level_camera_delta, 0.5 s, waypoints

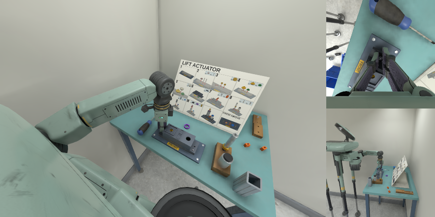R -5 436 330, 0 100 0, 6 0 100, 7. Base. Camera 486, 0 68 73, 100 0 0

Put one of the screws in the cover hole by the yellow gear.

R500502500500500500493 B500500500
